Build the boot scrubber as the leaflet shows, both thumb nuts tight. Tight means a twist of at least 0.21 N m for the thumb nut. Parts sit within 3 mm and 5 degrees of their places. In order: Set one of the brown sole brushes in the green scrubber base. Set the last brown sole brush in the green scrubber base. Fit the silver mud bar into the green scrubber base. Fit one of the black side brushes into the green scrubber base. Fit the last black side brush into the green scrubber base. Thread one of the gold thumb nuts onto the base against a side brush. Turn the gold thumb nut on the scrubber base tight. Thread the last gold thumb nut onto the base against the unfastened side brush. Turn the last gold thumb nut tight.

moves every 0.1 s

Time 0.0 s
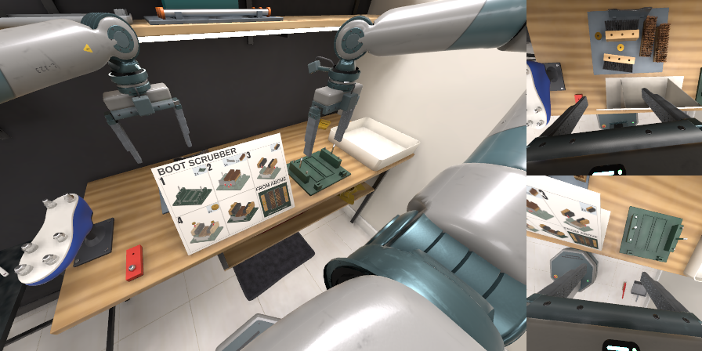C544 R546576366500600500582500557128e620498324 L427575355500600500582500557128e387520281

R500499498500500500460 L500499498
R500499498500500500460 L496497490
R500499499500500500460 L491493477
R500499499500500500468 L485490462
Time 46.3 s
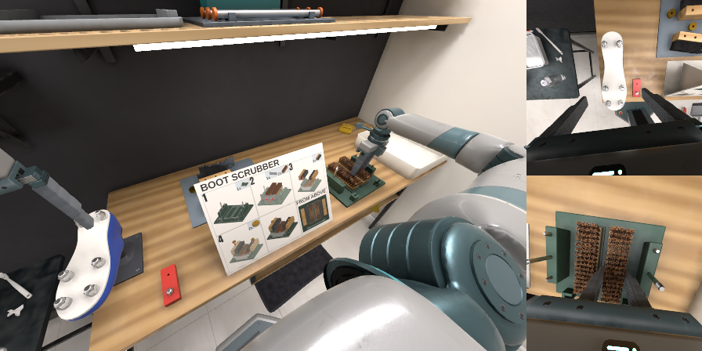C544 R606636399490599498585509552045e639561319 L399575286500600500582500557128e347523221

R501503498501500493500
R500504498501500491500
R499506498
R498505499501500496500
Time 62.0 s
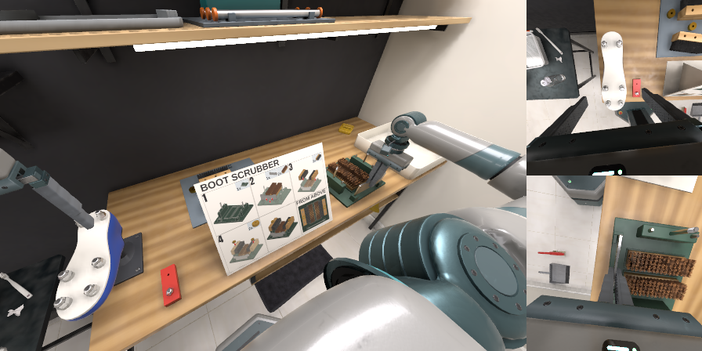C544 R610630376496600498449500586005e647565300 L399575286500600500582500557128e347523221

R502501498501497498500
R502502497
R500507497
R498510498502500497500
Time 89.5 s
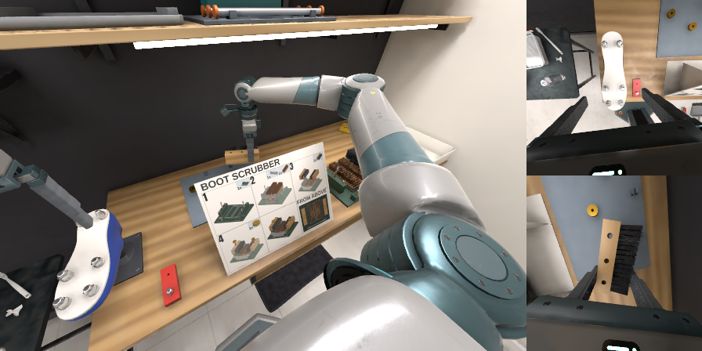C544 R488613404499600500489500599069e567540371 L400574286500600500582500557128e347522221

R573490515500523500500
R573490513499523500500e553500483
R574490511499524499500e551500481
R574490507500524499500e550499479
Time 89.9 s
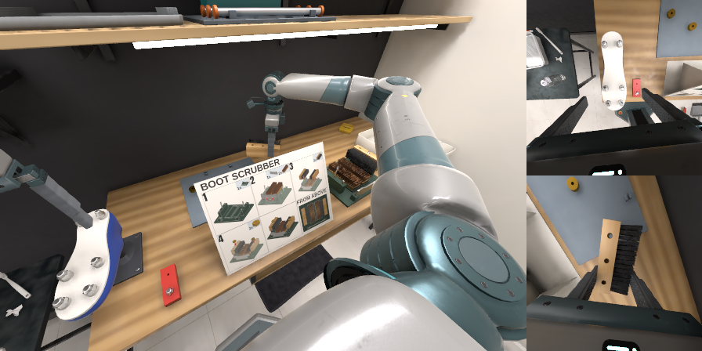C544 R511611409499600500515500599069e585541366 L399574286500600500582500557128e347522221

R574490503500524499500
R574490498500524500500
R574490493500525500500
R573490486500525500500
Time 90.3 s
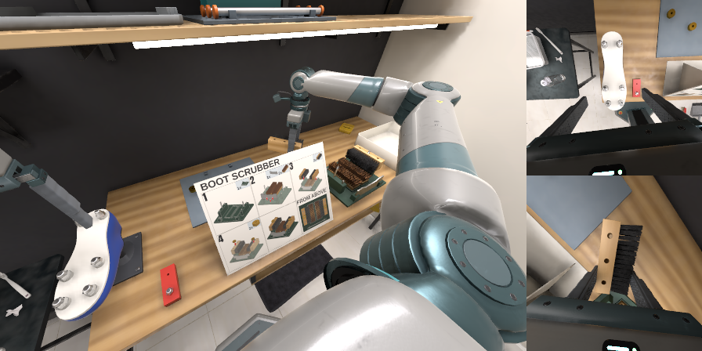C544 R534608410499600500540500592069e603542358 L399574286500600500582500557128e347522221

R571490480500524500500
R568490471499523500500
R564490464499523500500
R561491457499522499500
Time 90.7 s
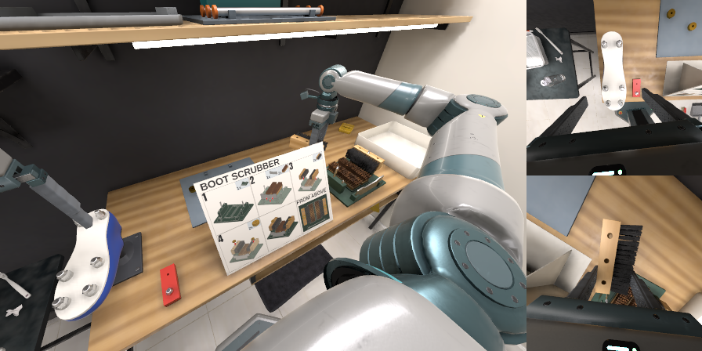C544 R554605404499600500560500580069e620545345 L399574286500600500582500557128e347522221

R558492453499521499500
R556495451500521500500
R554498452500520500500
R545503459499516500500e530518454
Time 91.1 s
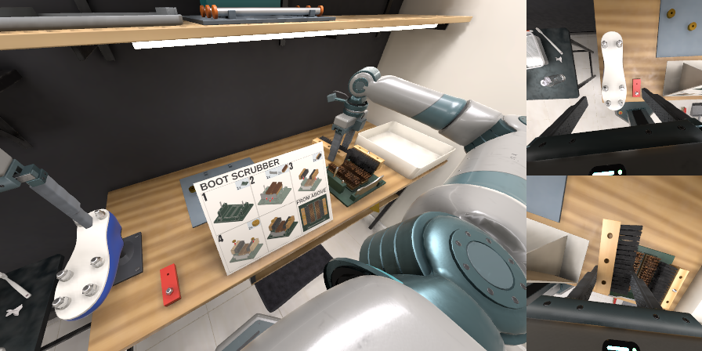C544 R575604388500600501579500561069e634551329 L399574286500600500582500557128e347522221

R533507468499512500500
R519507480499507500500
hold
hold
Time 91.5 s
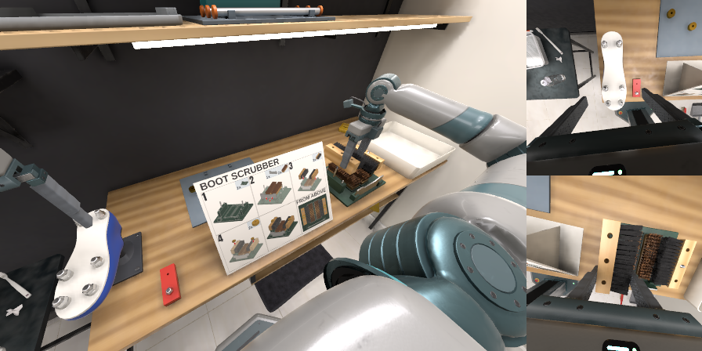C544 R583606381500600500585501552069e640555320 L399574286500600500582500557128e347522221

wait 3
R500498499
hold
R499498499
hold
hold
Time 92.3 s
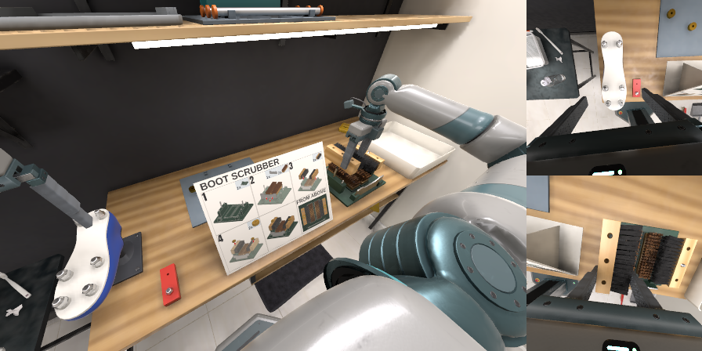C544 R583606381500600499585501552069e640555319 L399574286500600500582500557128e347522221

hold
hold
R500498498
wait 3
R500501499501500500500
R501504500
R501506499
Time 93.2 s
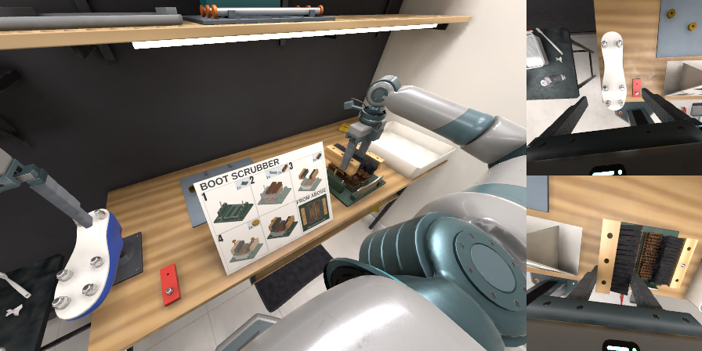C544 R583607381500600500585500552069e640555319 L399574286500600500582500557128e347522221

R501507499
R501508499
R500509499
hold
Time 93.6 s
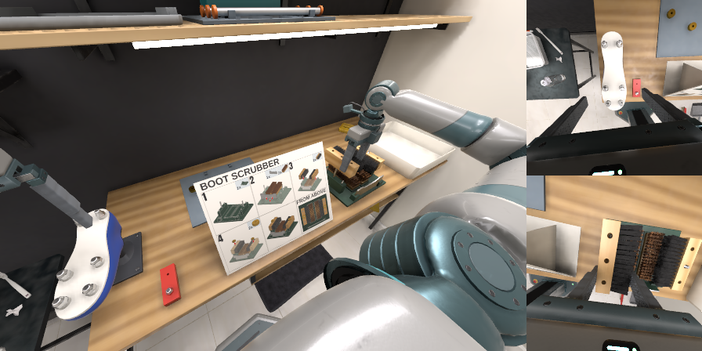C544 R584610381500600500585500552069e640555318 L399574286500600500582500557128e347522221

R500503499
hold
hold
hold
R499504498
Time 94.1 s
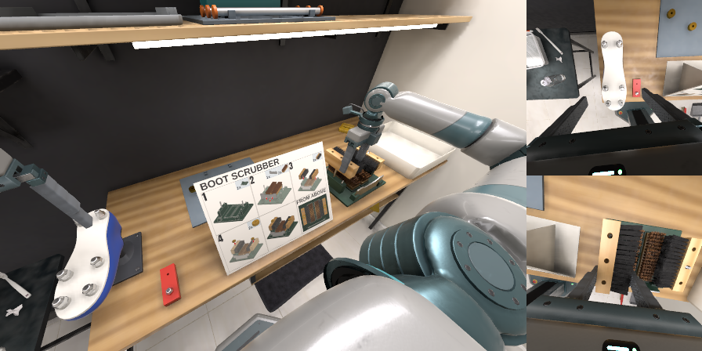C544 R584611381500600500585500552069e641555318 L399574286500600500582500557128e347522221

R499510498
R499517498
R500521499
R500522499
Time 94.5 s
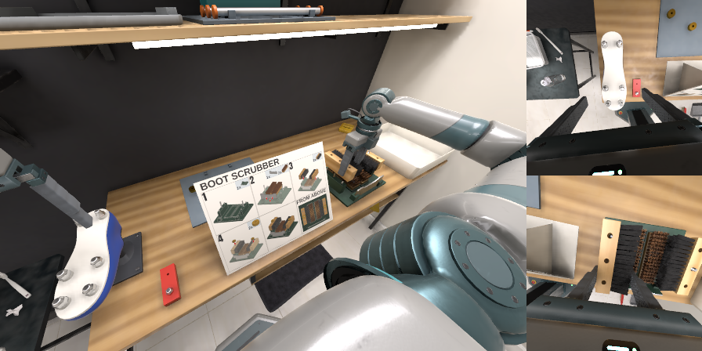C544 R584616381500600500585500552069e641555318 L399574286500600500582500557128e347522221

R500520499
R500516499
R500513498
R500510498
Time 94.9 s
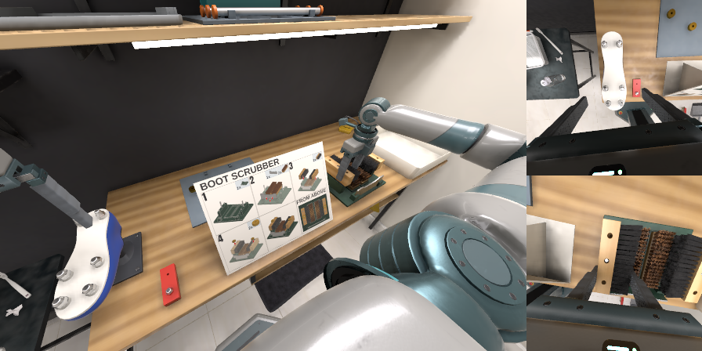C544 R584622381500600500585500552069e641555317 L399574286500600500582500557128e347522221

R500507499
hold
R500501499
hold
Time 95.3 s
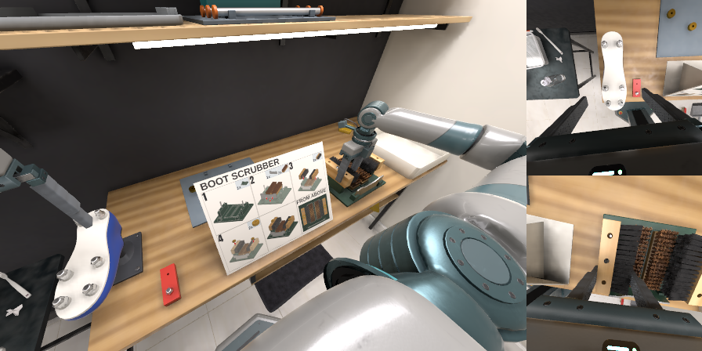C544 R584624381500600500585500552069e641555318 L399574286500600500582500557128e347522221

hold
R500498499
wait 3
R500499499500500500516
hold
hold
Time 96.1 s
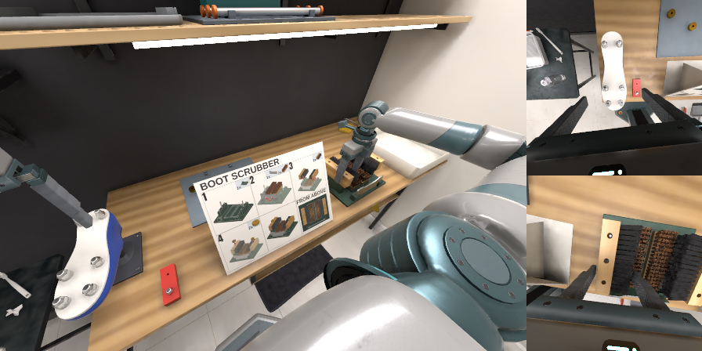C544 R584624381500600500585500552085e641555318 L399574286500600500582500557128e347522221

hold
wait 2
R500498499501500500500e499507500
Re499508501
R499498499
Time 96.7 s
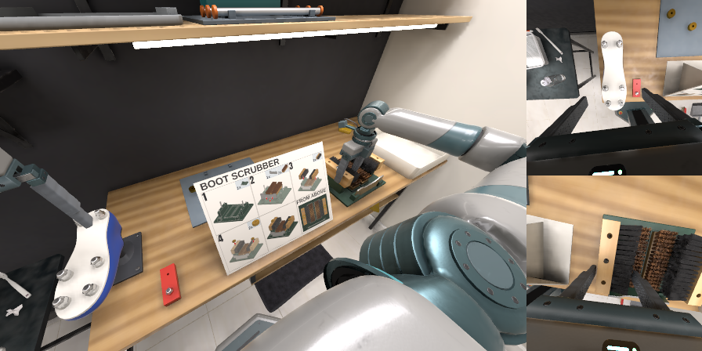C544 R584624381500600500585500552085e641556317 L399574286500600500582500557128e347522221

hold
hold
hold
R500483498e498493503
R499466499499500500500e497491506
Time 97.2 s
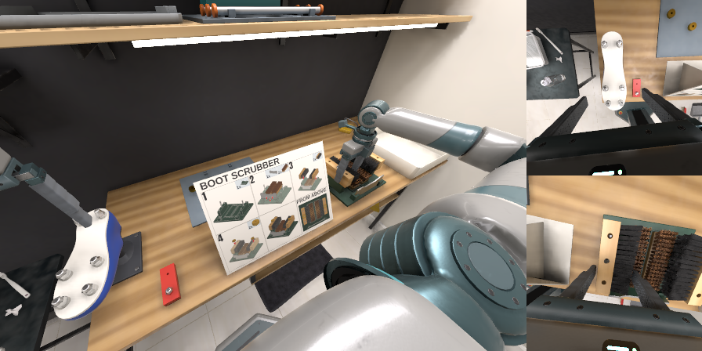C544 R584624381500600500585500552085e641556317 L399573286500600500582500557128e347522221

R494451505499498500500e493490513
R488447513500496499500
R476457527500492499500
R465472540500489499500
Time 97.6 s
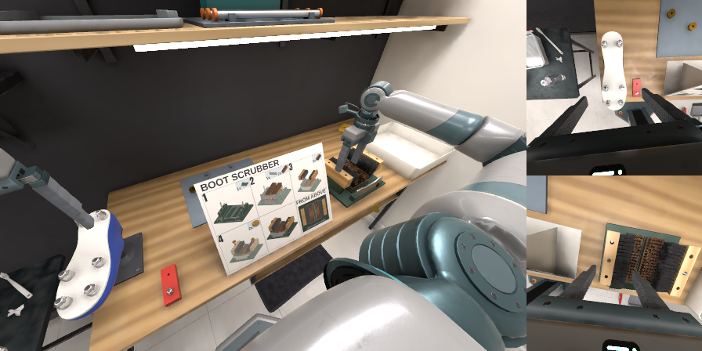C544 R581610385500600500583500555085e638554323 L399575286500600500582500557128e347523221

R457487549500486500500
R453496553500485500500
R449501550500483500500
R444503545501482500500
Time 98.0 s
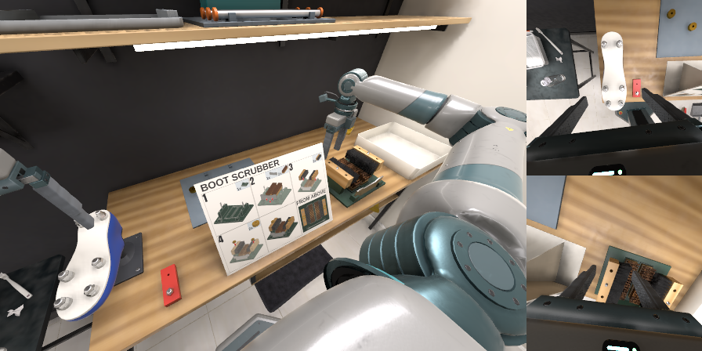C544 R569607398500600499575501566085e625547340 L399575286500600500582500557128e347523221

R438504536501480500500e449484546
R433505527501478500500e447486543
R430506517501477500500e450487537
R428506508501476500463
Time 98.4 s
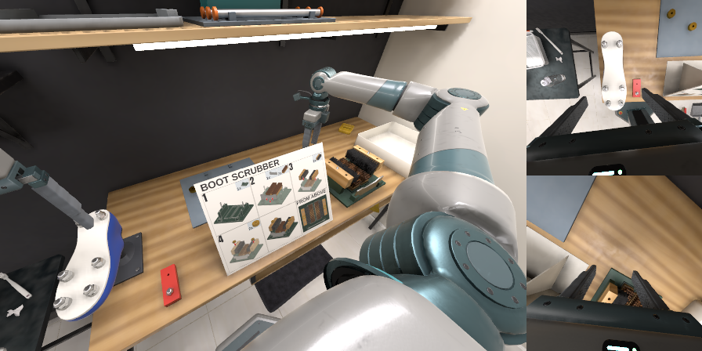C544 R547609410501600499556501583085e609543354 L399575286500600500582500557128e347522221

R427506499501475501500
R427506492501475501500
R428506486501476501500
R429506481501476501500e453497522
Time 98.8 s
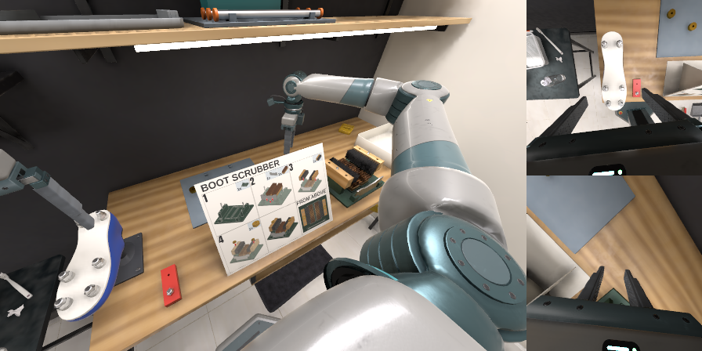C544 R524612410501600499532500595048e594542362 L399575286500600500582500557128e347523221

R429506479500476501500e452496520
R430506477500476501500e447496520
R430506476500476500500e446498518
R430506475500476500500e445500516
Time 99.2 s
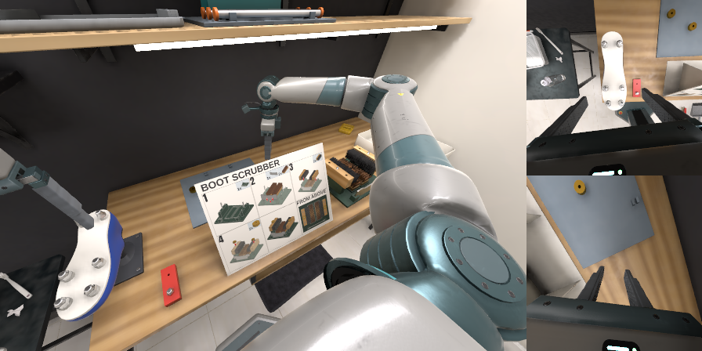C544 R502614403500600500506500600048e579540368 L399575286500600500582500557128e347522221

R430506475500476500500e443501514
R430506475500477501500e441501512
R430506475500477501500e438503510
R430506475500477501500e437503507
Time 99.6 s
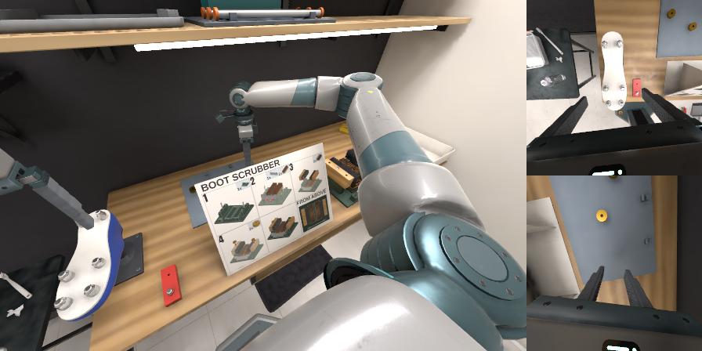C544 R482616396501600500483501599048e561540372 L399575286500600500582500557128e347522221

R430506475500476501500e436503504
R431506475500476501500
R431507475500476501500
R431508476501476501500
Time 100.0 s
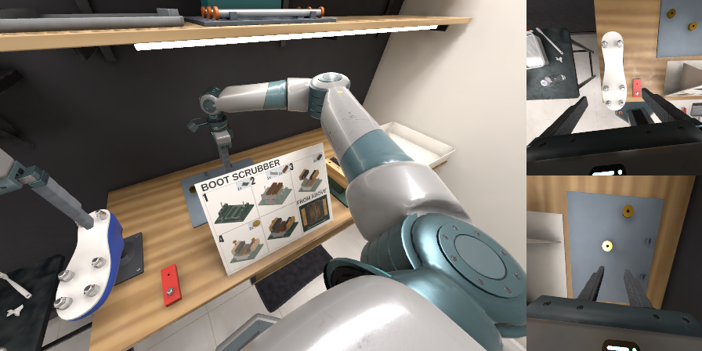C544 R460618389500600499458501591048e541541373 L400575286500600500582500557128e347522221

R431511476501477500500
R432513476501477501500e432510488
R435521476500478501500
R441527479500480501500
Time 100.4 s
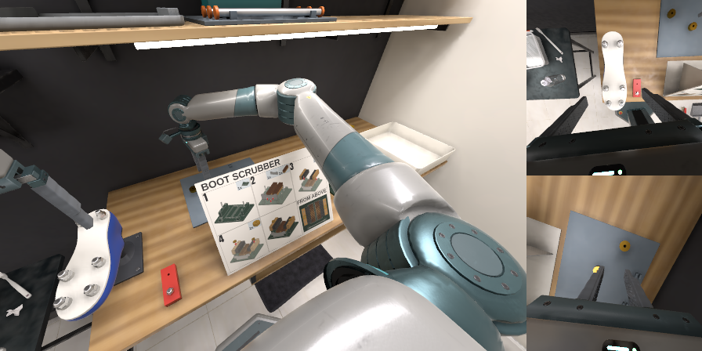C544 R436622381501600499434501575048e520543370 L400574286500600500582500557128e348522221

R456531484500485501500
R472530490501490501500
R487522495
R495512497
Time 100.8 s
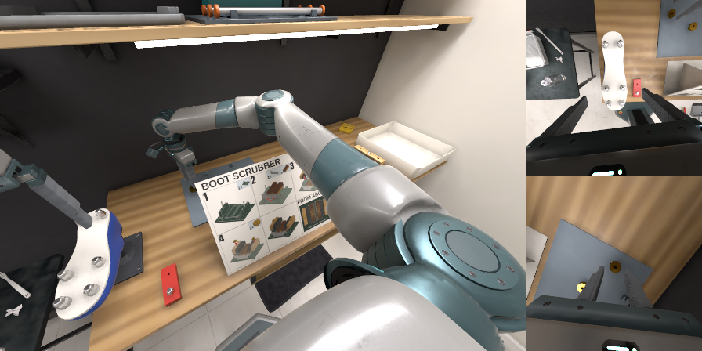C544 R425630377501600499425501566048e508550367 L400574286500600500582500557128e348522221

hold
hold
hold
R501499500
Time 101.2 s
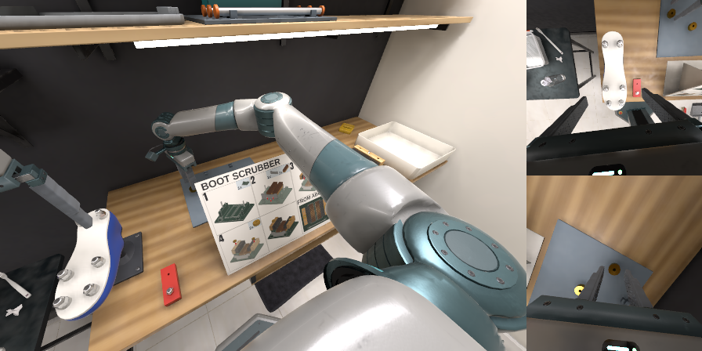C544 R424632376500600500424500565048e508550366 L400574286500600500582500557128e348522221

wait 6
R502499500
hold
hold
hold
R501509499
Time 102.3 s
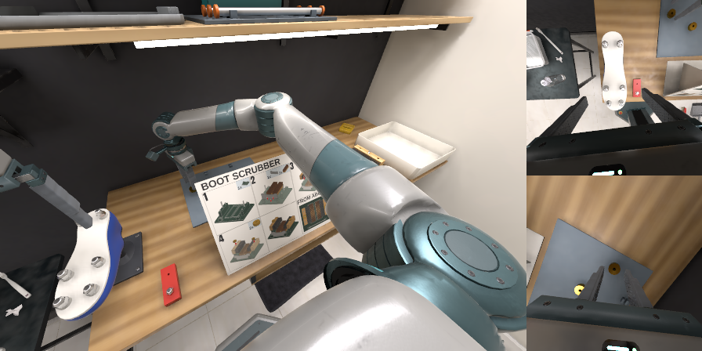C544 R424632376500600500424500565048e508550366 L400574286500600500582500557128e348522221

R501518499
R501524499e494512497
R501522499e493511497
R501514500e496508498
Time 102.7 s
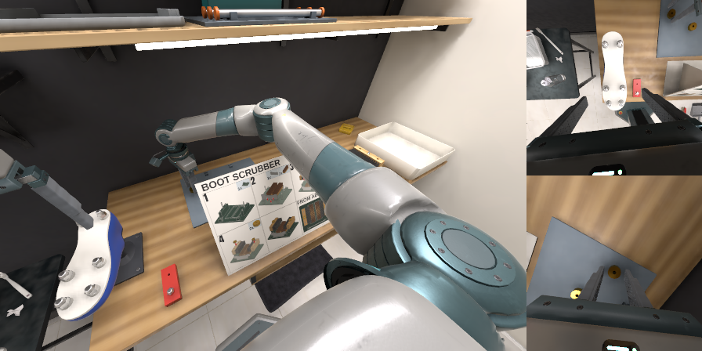C544 R424640376500600500424500565048e507555366 L400575286500600500582500557128e348523221

hold
hold
hold
hold
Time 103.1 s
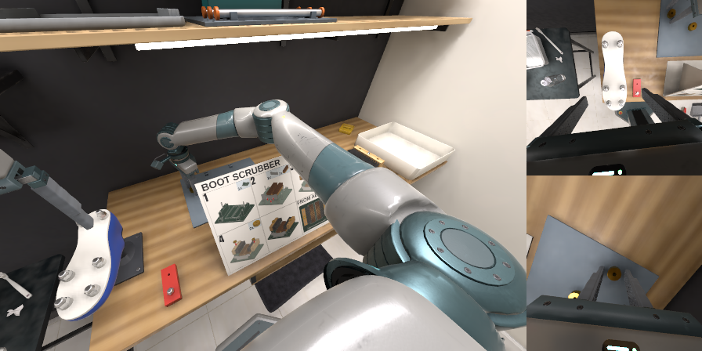C544 R424641376500600500424500565048e507555366 L400575286500600500582500557128e348522221

R501499499500500500460
R501499499500500500460
R501499499500500500468
hold
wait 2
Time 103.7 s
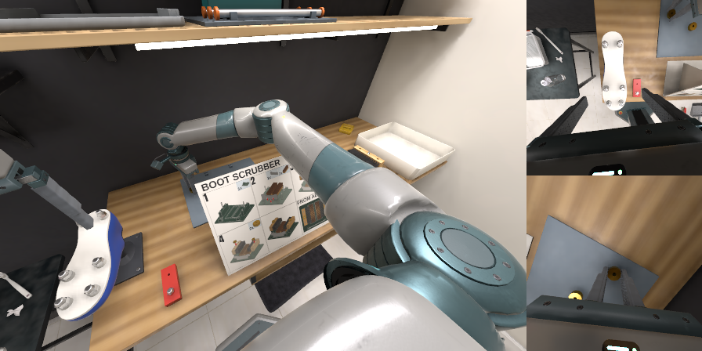C544 R424641376500600500424500565029e507555366 L400575286500600500582500557128e348522221

R503482501500499500500
R507465502500498500500
R518450508500496500500
R531446513500493500500e529470510
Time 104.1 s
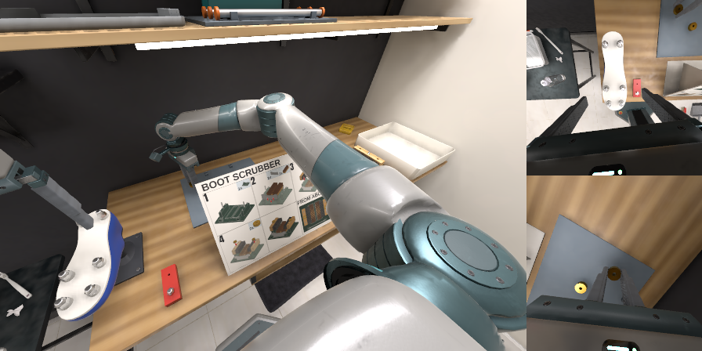C544 R426633377500600500423500564029e510551367 L400575286500600500582500557128e348522221

R545452520499489500500e542472512
R555460525499486500500
R562472529499485500500
R566479530499484499500
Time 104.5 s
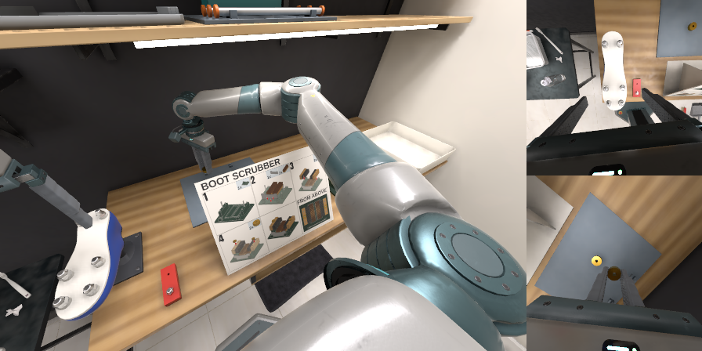C544 R443618386499600500414500551029e525542371 L400574286500600500582500557128e348522221

R568486531500483499500e557496508
R569490531500483499500e558497505
R569492532500483500500e556498503
R569493532500483500500e556499500
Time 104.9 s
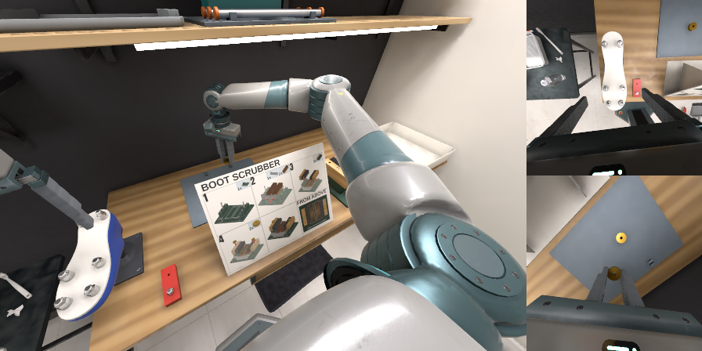C544 R464616396500600500406500534029e544542374 L400575286500600500582500557128e347522221

R569492532500483500500e553499498
R569492531500483500500
R568492531500483500500
R568492531500483500500
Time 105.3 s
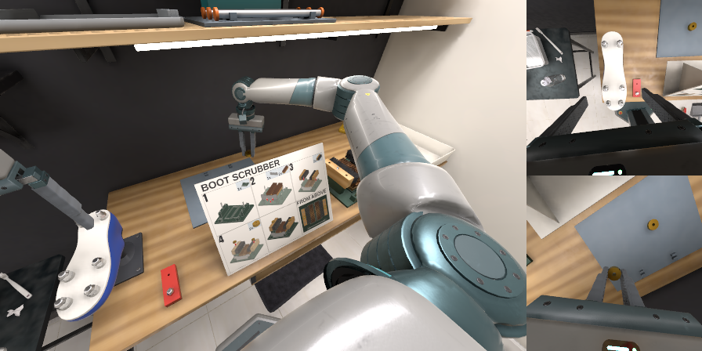C544 R483615405499600499402500518029e562542372 L400575286500600500582500557128e347522221

R568492531500483499500
R569492531500483499500e539501491
R569492530500483499500e540499488
R570492528501483500500e539500488
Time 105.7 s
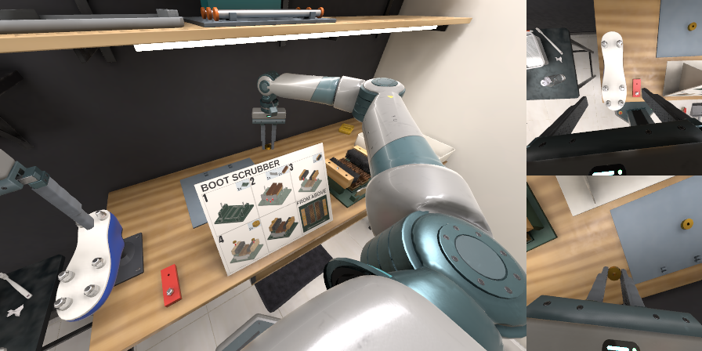C544 R507612417500600499400500497029e576542369 L399575286500600500582500557128e347523221

R571492523501482500500e540500486
R572492518501482500500
R574491510500482500500
R574492502500482499500
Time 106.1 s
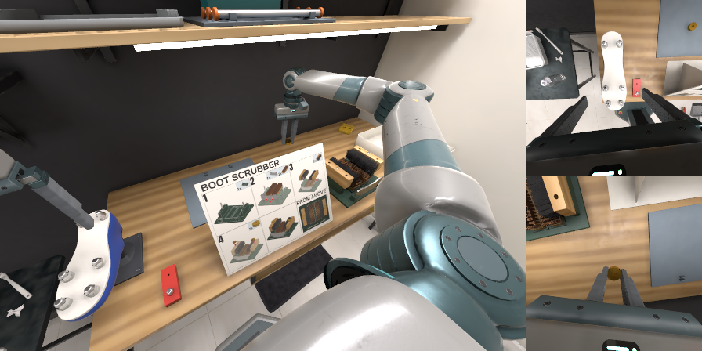C544 R530610423499600500403499477029e590543364 L399575286500600500582500557128e347523221

R573492490500482499500
R569492478500483500500
R563492464500485500500
R557493453500486500500
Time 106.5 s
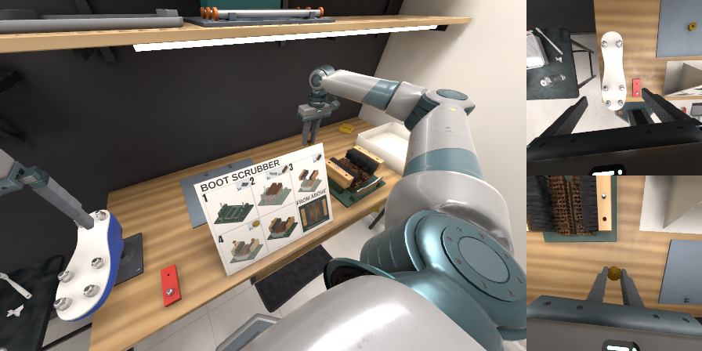C544 R552608416500600500408500460029e607545355 L399575286500600500582500557128e347523221

R551494445499488500500
R546495440499489500500
R543498438499490500500
R541501439499491500500
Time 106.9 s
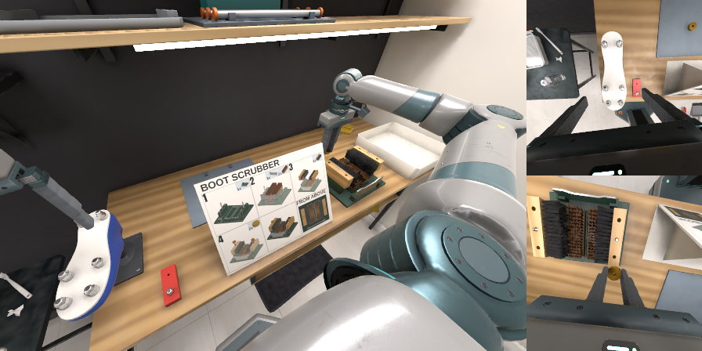C544 R567607399500600501414500449029e625548340 L399575286500600500582500557128e347523221

R534506448499493500500
R525509460499495500500
R514508475
R506505487499498499500
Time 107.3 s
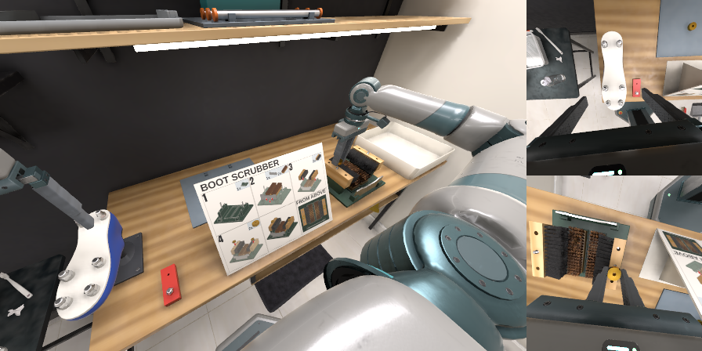C544 R574610387500600500417500444029e635551328 L399575286500600500582500557128e347523221

hold
hold
R500499498500500500500
hold
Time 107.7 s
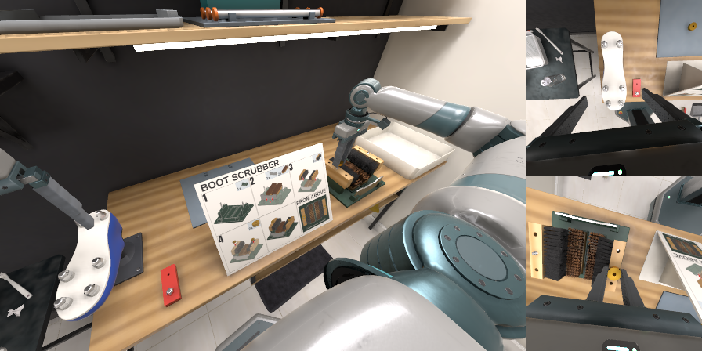C544 R575611386500600500417500444029e635551327 L399575286500600500582500557128e347523221

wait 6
R499498498
hold
hold
hold
R500501498
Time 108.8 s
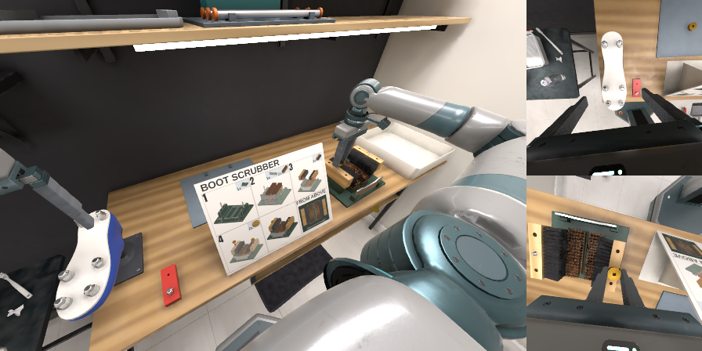C544 R575611386500600500417500444029e635551327 L399575286500600500582500557128e347523221

R501504498
R501506498e501504498
R501506498
R500506498
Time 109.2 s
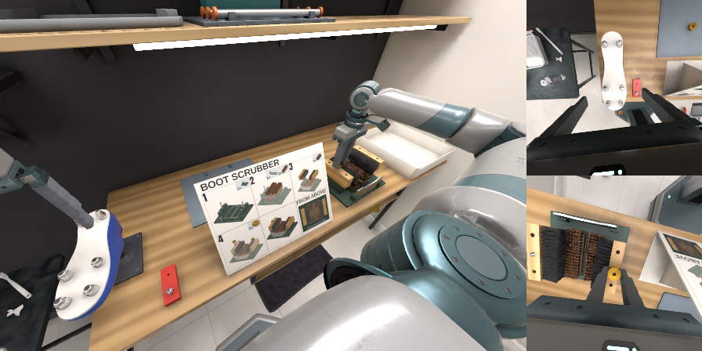C544 R575612386500600500417500444029e636551327 L399574286500600500582500557128e347522221

R500506499
hold
hold
R500500499
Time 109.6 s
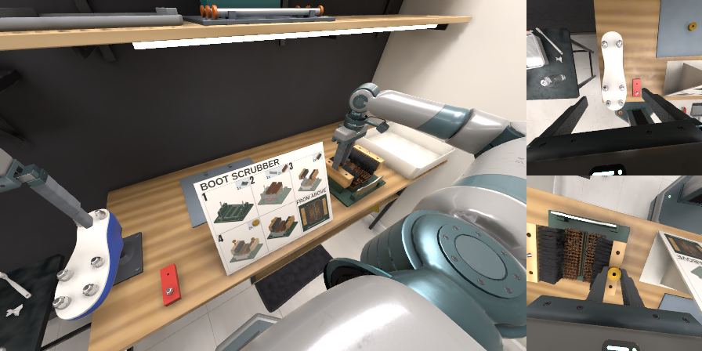C544 R575613386500600500417500444029e636551327 L399574286500600500582500557128e347522221

hold
hold
R500500499501523500500
R500500499500546500500
R500500499500564500500
